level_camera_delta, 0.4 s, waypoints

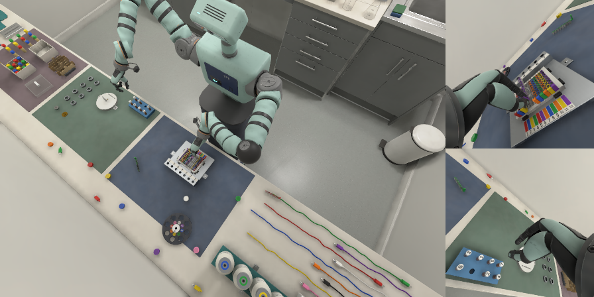R -520 810 668, 0 100 0, -80 0 -60, 8, tips 12 24 105, 13 53 105, 5 36 63. L -162 954 370, -11 98 -16, 50 19 85, 0, tips 13 -32 104, 14 -44 106, 5 -37 56. Base. Camera 1012, -2 92 38, 100 2 0

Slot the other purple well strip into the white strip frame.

R500500501500500500501t500501500i500500500m500500499 L500502500499500500500t501495498i501505498m500500500 B500500500
